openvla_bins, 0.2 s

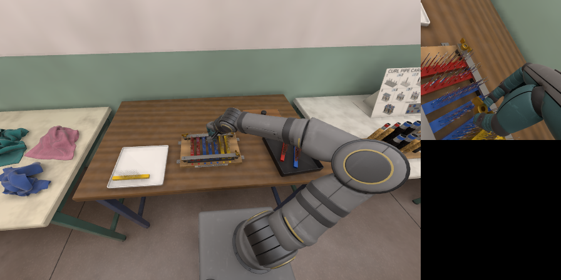R 8 -9 673, 1 64 77, -48 -67 57, 4, tips 13 27 104, 13 51 105, 5 37 56. Base. Head -4 50. Camera 636, 0 -64 -77

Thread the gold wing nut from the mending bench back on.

94 139 119 128 131 133 0 128 128 128 128 128 128 128 128 128 128 128 128 128 128
